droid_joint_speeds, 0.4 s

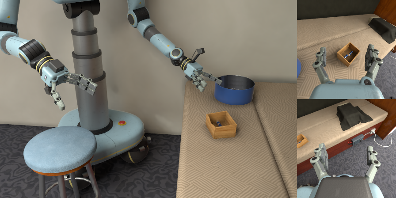R joints -4 19 104 40 -38 -20, 528 -275 294, 82 28 -51, 29 -95 -5, 104. L joints -1 8 74 -115 -3 -46, 536 323 174, 94 8 -34, 14 -98 15, 104. Torso joints 357. Camera 1302 -583 693, -72 53 -45, 60 80 -2

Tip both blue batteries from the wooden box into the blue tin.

[0.00, 0.00, 0.00, 0.00, 0.00, 0.00, 0.00, 0.15, 0.13, -0.04, -0.27, 0.57, -0.16, 0.00, 0.000]
